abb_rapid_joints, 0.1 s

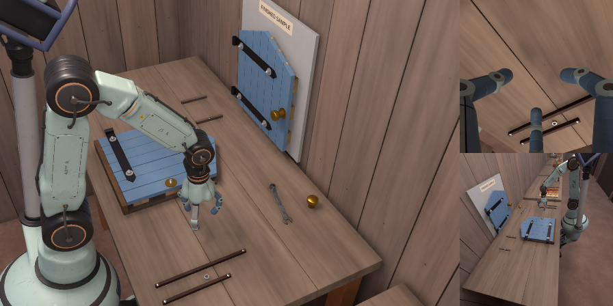R joints 6 -3 131 3 42 56, 305 -31 74, 0 1 -100, 43 -90 -1, 70, tips 0 -43 145, 37 21 145, -37 21 145. Torso joints 207. Base. Camera -31 -861 1070, 35 68 -65, 89 -45 2
MoveAbsJ [6.2,-2.9,130.8,2.5,42.2,56.4], vmax, fine, tool0;
g_MoveTo 69.7;
Set_thumb [0.0,-42.6,145.4];
Set_index [37.3,21.5,145.3];
Set_middle [-37.1,21.4,145.1];
Set_torso [207.2];
Set_base [0.0,0.0,0.0];

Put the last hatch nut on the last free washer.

MoveAbsJ [15.9,-2.7,132.5,4.3,40.6,44.0], vmax, fine, tool0;
Set_thumb [0.0,-42.7,145.4];
Set_index [36.7,21.8,145.4];
Set_middle [-37.1,21.1,145.0];
Set_base [0.0,0.1,0.0];
